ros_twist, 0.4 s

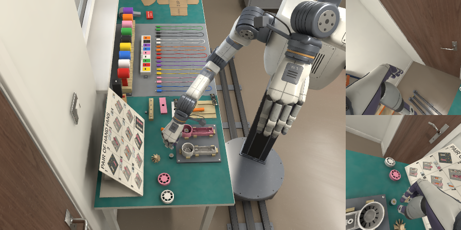R 402 -386 85, -1 0 -100, 97 -23 -1, 0, tips 15 36 125, 16 58 125, 6 44 74, -10 40 66, -21 39 60. L 598 -68 758, 0 0 -100, -100 0 0, 96, tips 15 12 123, 21 -106 124, 4 -106 125, -13 -107 122, -28 -104 102. Base. Camera 1110 -102 1342, -55 -23 -80, -41 91 2

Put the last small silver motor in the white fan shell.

right_twist: {linear: {x: 0.034, y: -0.001, z: -0.005}, angular: {x: 0.00, y: 0.00, z: 0.00}}
right_gripper: {position: 0.000}
right_thumb: {thumb_x: 0.000, thumb_y: 0.000, thumb_z: 0.000}
right_index: {index_x: 0.000, index_y: 0.000, index_z: 0.000}
right_middle: {middle_x: 0.000, middle_y: 0.000, middle_z: 0.000}
right_ring: {ring_x: 0.000, ring_y: 0.000, ring_z: 0.000}
right_little: {little_x: 0.000, little_y: 0.000, little_z: 0.000}
left_twist: {linear: {x: 0.000, y: 0.000, z: 0.000}, angular: {x: 0.00, y: 0.00, z: 0.00}}
left_gripper: {position: 0.096}
left_thumb: {thumb_x: 0.000, thumb_y: 0.000, thumb_z: 0.000}
left_index: {index_x: 0.000, index_y: 0.000, index_z: 0.000}
left_middle: {middle_x: 0.000, middle_y: 0.000, middle_z: 0.000}
left_ring: {ring_x: 0.000, ring_y: 0.000, ring_z: 0.000}
left_little: {little_x: 0.000, little_y: 0.000, little_z: 0.000}
cmd_vel: {linear: {x: 0.000, y: 0.000}, angular: {z: 0.000}}
